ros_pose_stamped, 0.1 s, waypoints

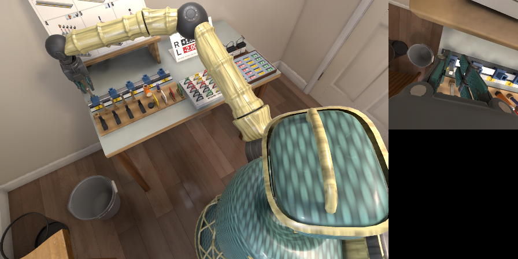R 891 -365 104, 10 -10 -99, -72 -70 0, 22. Base. Camera 232 148 817, 14 -49 -86, -97 -26 -1
pose: {position: {x: 0.8915, y: -0.3655, z: 0.1035}, orientation: {x: 0.918, y: -0.389, z: 0.064, w: 0.026}}
gripper: {position: 0.0223}
base: {forward: 0.0000, left: 0.0000, turn_left: 0.000}

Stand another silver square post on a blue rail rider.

pose: {position: {x: 0.8903, y: -0.3639, z: 0.1228}, orientation: {x: 0.919, y: -0.390, z: 0.060, w: 0.022}}
base: {forward: 0.0008, left: 0.0000, turn_left: 0.000}
